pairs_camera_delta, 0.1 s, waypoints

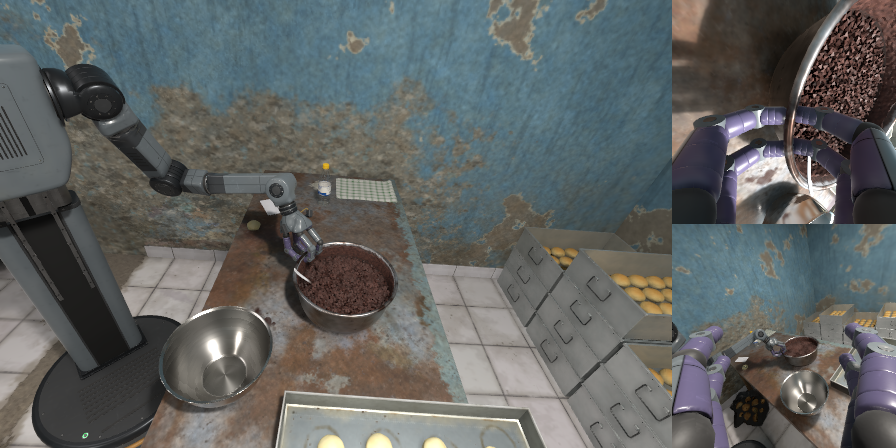R -454 36 310, 69 -30 65, 66 62 -41, 151, tips 22 -87 176, 22 87 176, -22 87 176, -22 -87 176. L -96 123 1069, 32 91 28, 74 -6 -67, 0, tips 22 15 158, 22 -4 152, -22 -3 152, -22 16 158. Camera 827, 8 -82 -57

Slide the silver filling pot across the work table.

R: position x=-2 y=-2 z=+1 rotation rx=-0.1 ry=+0.1 rz=-0.1 | L: position x=-42 y=-21 z=+24 rotation rx=-0.4 ry=+0.2 rz=-0.4 thumb thumb_x=+0 thumb_y=-19 thumb_z=-15 index index_x=+0 index_y=+19 index_z=-14 middle middle_x=+0 middle_y=+18 middle_z=-14 ring ring_x=+0 ring_y=-27 ring_z=-20
